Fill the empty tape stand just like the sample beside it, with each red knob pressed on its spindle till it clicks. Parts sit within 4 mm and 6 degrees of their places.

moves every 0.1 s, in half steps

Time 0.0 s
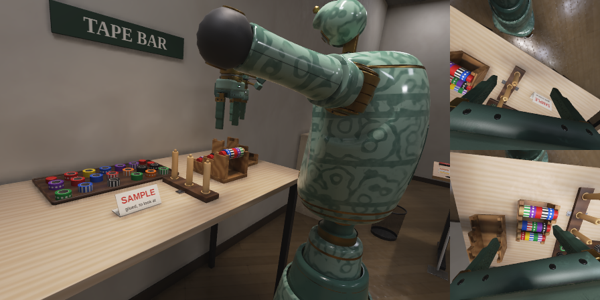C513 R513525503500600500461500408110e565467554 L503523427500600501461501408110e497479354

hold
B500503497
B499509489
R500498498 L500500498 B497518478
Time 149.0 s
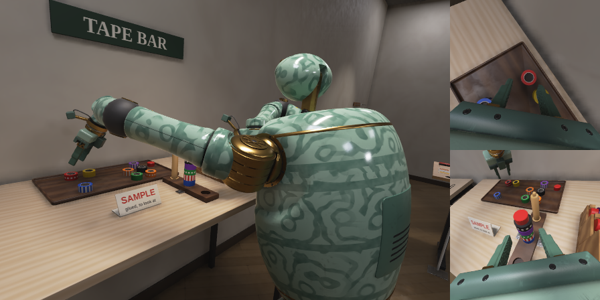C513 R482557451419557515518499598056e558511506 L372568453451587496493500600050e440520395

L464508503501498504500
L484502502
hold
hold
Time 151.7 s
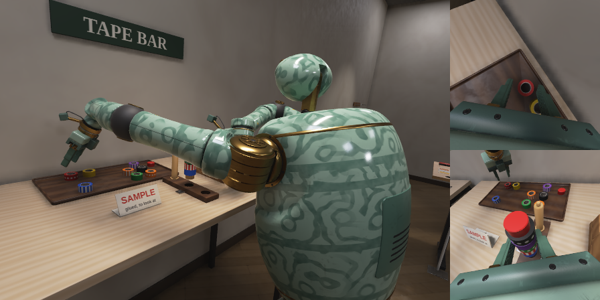C513 R470556453420558515518500598041e555512504 L367569454450586496492500600050e441523400

R509386519492504501500
R521402546480510503500
R532426570466518503500
R541462591458524502500
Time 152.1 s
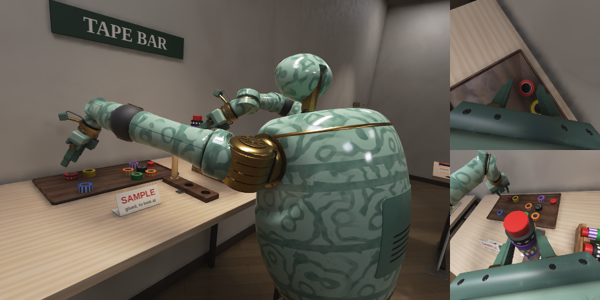C513 R474535461420559512525515596041e566507510 L367569454450586496492499600050e441522400

R547490602454526501500
R548506606451528499500
R548512606449528497500
R547514604451528497500
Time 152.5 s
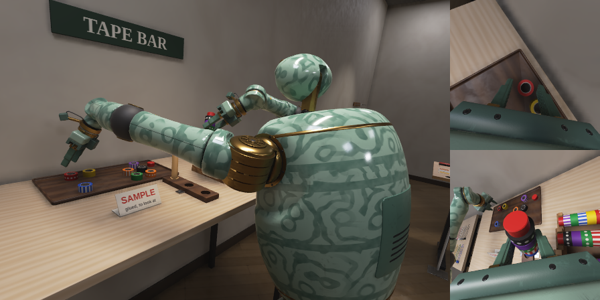C513 R484535484422562505543547577041e584520523 L367569454450586496492500600050e441522400

R549514604453528497500e585550528
R549514604453530497500e579542519
R549512604453530495500e572538512
R549514604453530495500e564532507
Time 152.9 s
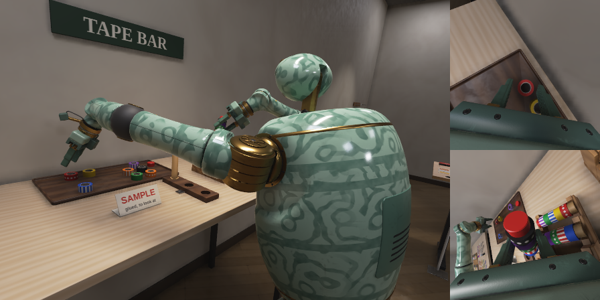C513 R495538506424565499558568546041e601530527 L367569454450586496492500600050e441522400

R547514604452530493500
R547514604452530493500
R549510604454530492500
R549512604454532490500
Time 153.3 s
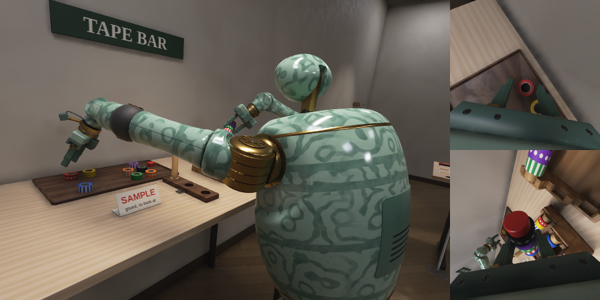C513 R505541529426567491567574506041e611535528 L367569454450586496492499600050e441522400

R549512604454532488500
R547522600454532488500
R544534593456532488500
R531552564462528489500
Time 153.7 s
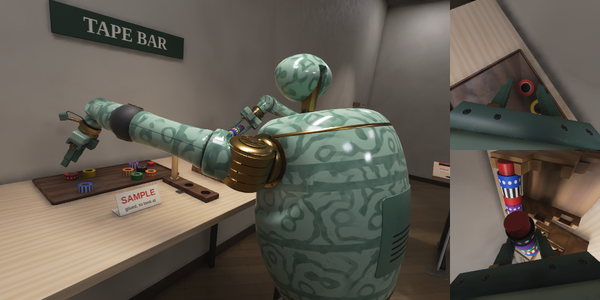C513 R515546551429569484569563465041e613536527 L367569454450586496492500600050e441523400

R517564534471522492500
R508556511483514494500
R504536501491506495500
R502514498
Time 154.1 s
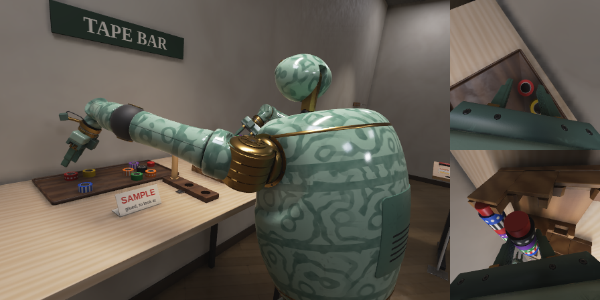C513 R517557556431569481567553449041e614540527 L367569454450586496492500600050e441523400

hold
hold
hold
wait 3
R496510503498502502500
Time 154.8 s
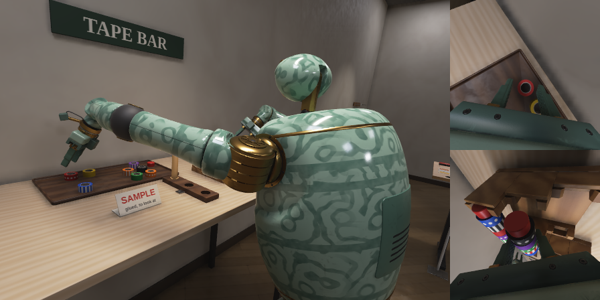C513 R517558556431570481568553448041e613540527 L367569454450586496492500600050e441523400

R493524505497502505500
R494532503
R498532500498500502500
R500528500
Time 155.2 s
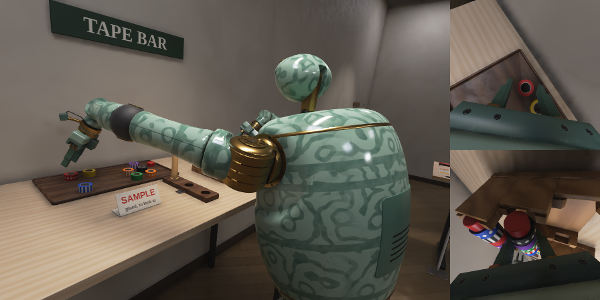C513 R515564557429568480566553447041e613544527 L367569454450586496492500600050e441523400

R502522498
R502512498
hold
hold
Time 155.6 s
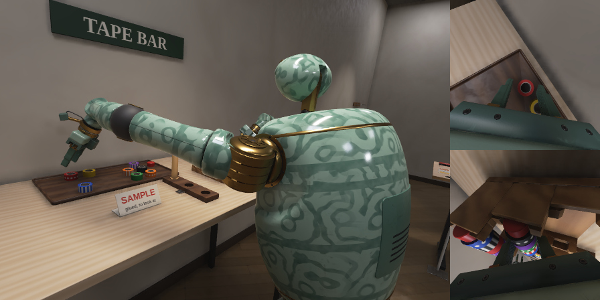C513 R516567556429568480566553447041e613546527 L367569454450586496492500600050e441523400

hold
R502498500500500500511 L500512502
L501528506
R510490503 L499546508
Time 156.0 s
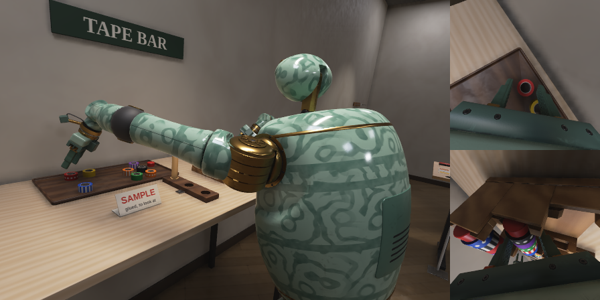C513 R516567557429568480566553447052e614546527 L367572455450586496492500600050e441524401

R521478505 L499556508
R536458509 L501546504500500500500
R544444510 L502530500
R538434509 L502514498
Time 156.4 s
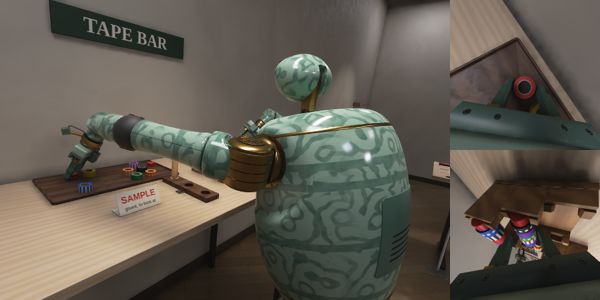C513 R522560559429568480566553447052e618542527 L367582456450587496492500600050e441529402

R525434506 L502504498500500500487
R515450504 L500498498
R508468501
R504484499 L500496500
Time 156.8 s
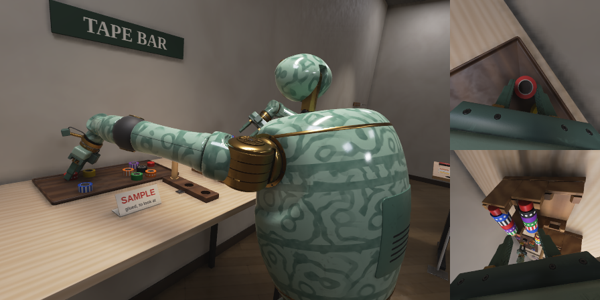C513 R526549559429568480566553447052e618537527 L367582456450587496492500600040e441530402

hold
hold
hold
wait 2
L502482500
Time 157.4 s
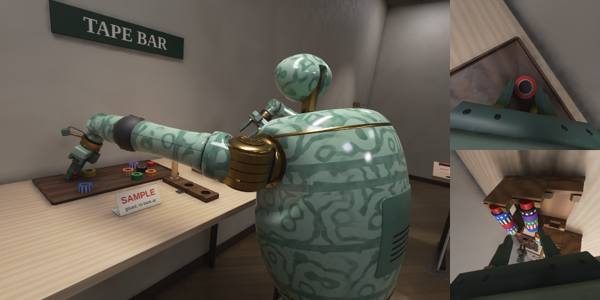C513 R526549559429568480566553447052e618537527 L367582456450587496492500600040e441530403

L506464499
L527442502
L551432505
L580436511
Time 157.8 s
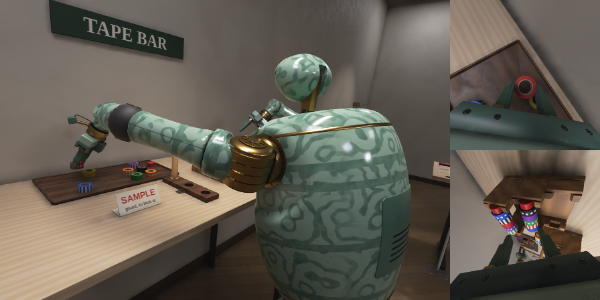C513 R526549559429568480566553447052e618537527 L374570457450586496492500600040e440522398

L601448514
L611454514
L613456514
L615456514
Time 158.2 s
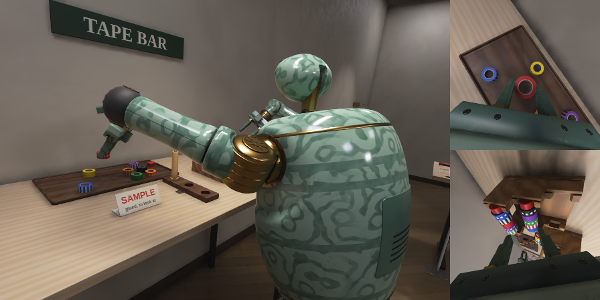C513 R526549559429568480566553447052e618537527 L394561459449586496492500600040e441512391

L615456514502500498500
L613456514
L613456514
L615456516
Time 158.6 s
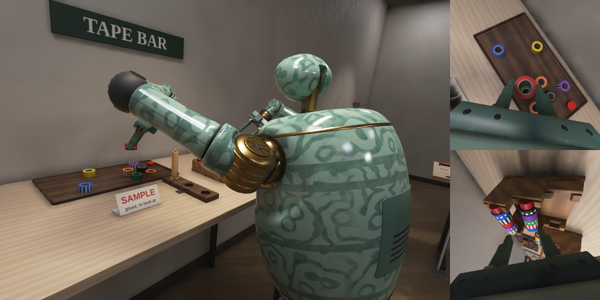C513 R526549559429568480566553447052e618537527 L421551462450586497492499600040e444503391

L615458516
L617464515
L615474516
L605494513
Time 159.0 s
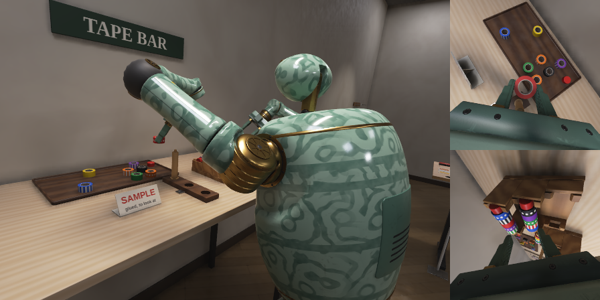C513 R526549559429568480566553447052e618537527 L445545465449586496492500600040e450496397

L589510512
L564516507
L539512505
L518506501
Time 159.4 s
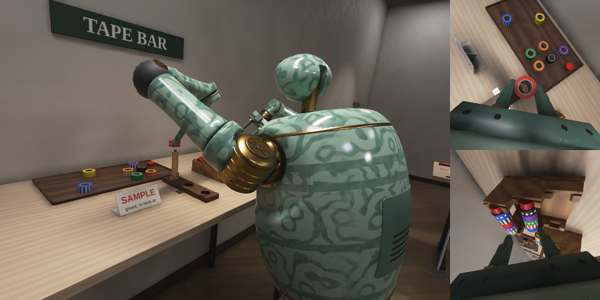C513 R526549559429568480566553447052e618537527 L457548466450586496492500600040e453495403

hold
hold
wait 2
L502514500
L504528501
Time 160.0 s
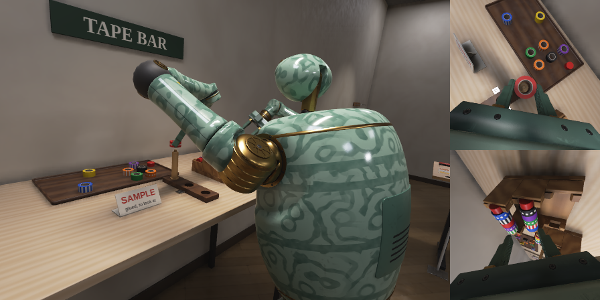C513 R526548559429568480566553447052e618537527 L457549466450586496492500600040e453496404

L504536501
L502540500
L502560498
L502580498e484542512
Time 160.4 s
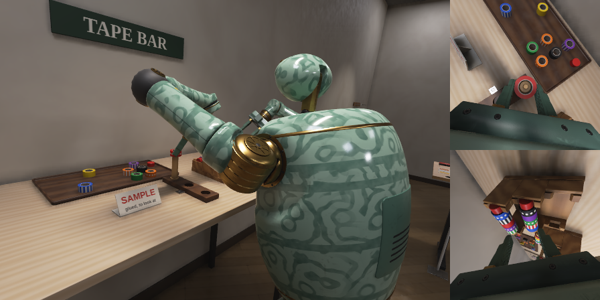C513 R526548559429568480566553447052e618537527 L458559467450586496492500600040e451501406

L500590498e486544514
L502584498e488544514
L502562500e489538510
L502536498
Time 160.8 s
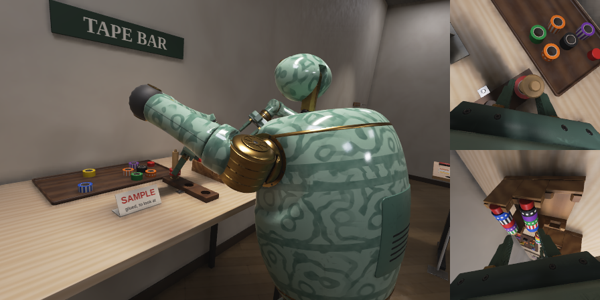C513 R526548560429568480566553447052e618536527 L458576467450586496492500600040e449510409

L502518498
L500506500500500500510
hold
hold
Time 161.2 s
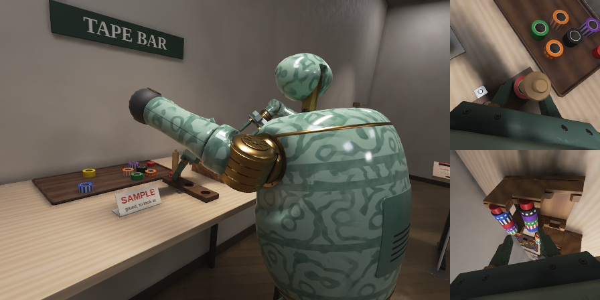C513 R526549559429568480566553447052e618536527 L458579467450586496492500600050e448512410

hold
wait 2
L502484498
L504464499
L508434499
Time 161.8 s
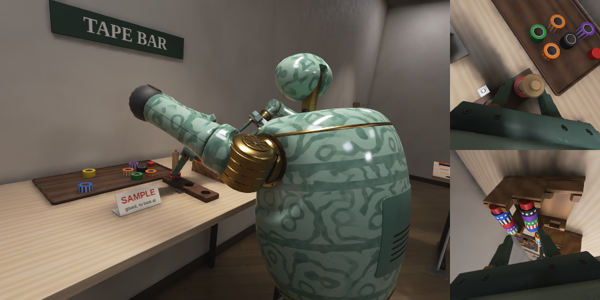C513 R526549559429568480566553447052e618536527 L458574467450586496492500600050e449510409

L504412499
L472414500
L435432497
L406470495
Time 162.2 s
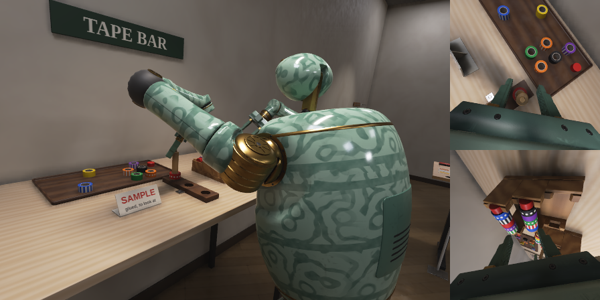C513 R526549559429568480566553447052e618536527 L449558467450587496492500600050e450501404

L390500496
L384518494
L384520494
L386520494
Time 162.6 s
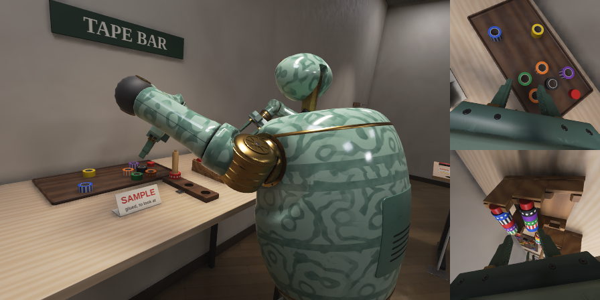C513 R526549559429568480566553447052e618536527 L425561466451587496492500600050e445505397

L386520494
L384520494
L384520494
L384520494500500502500
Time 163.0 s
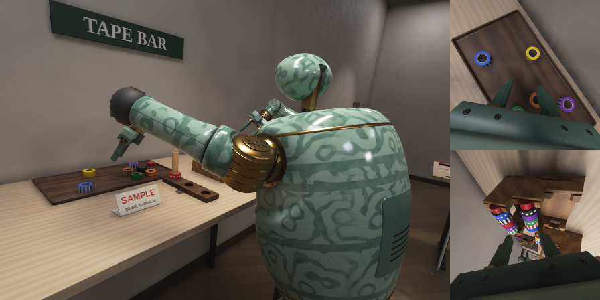C513 R526549559429568480566553447052e618536527 L400565466451587496492500600050e442512396

L388518494
L400516494
L417514498
L441510498
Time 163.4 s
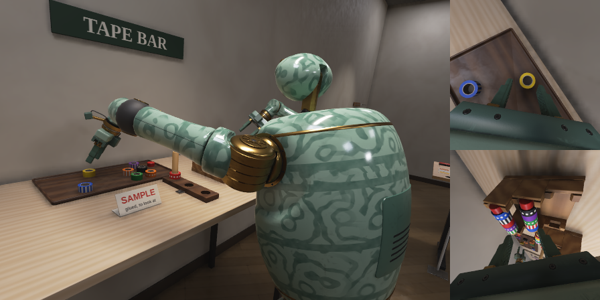C513 R526549559429568480566553447052e618536527 L380568465451587496492500600050e443519403

L465506499
L484502500
hold
hold
